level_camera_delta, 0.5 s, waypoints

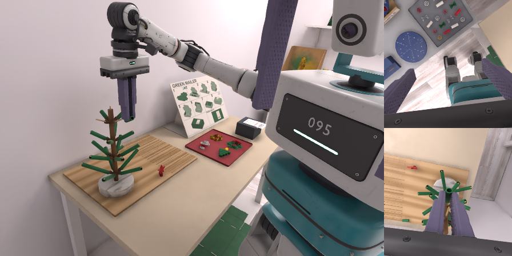R -165 268 615, 0 100 -1, -56 -1 -83, 11. L 120 79 195, 0 100 0, -42 0 91, 128. Base. Camera 581, 3 43 90, 100 -8 0

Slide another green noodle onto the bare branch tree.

R488497499501505500489 L500500501500500500500 B500500500
